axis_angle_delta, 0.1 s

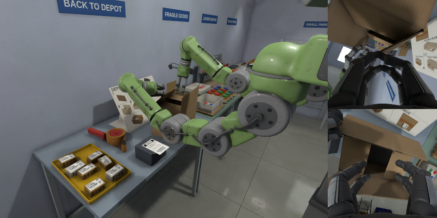R 659 -43 282, 18 -2 -98, 65 -75 13, 65, tips 19 -43 146, 18 38 146, -18 38 146, -18 -39 146. L 679 81 281, 19 -90 -39, 86 34 -37, 0, tips 17 -3 142, 18 -9 149, -18 -4 145, -18 5 145. Base. Camera -86 664 614, 71 -56 -41, -61 -79 3

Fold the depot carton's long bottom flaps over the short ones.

right position: -1.1 -1.0 3.1; rotation: -0.33 -0.19 0.93 22.4; gripper: 5.0; thumb: 0.0 0.6 0.0; index: 0.0 -1.2 0.0; middle: 0.0 -1.2 0.0; ring: 0.0 1.2 0.0
left position: 0.0 -0.1 -0.3; rotation: 0.85 0.46 -0.25 0.2; thumb: 0.2 -2.2 -1.6; index: 0.0 4.6 -3.7; middle: 0.0 3.9 -3.1; ring: 0.0 -3.8 -3.0
base: 0.0 0.0 0.0
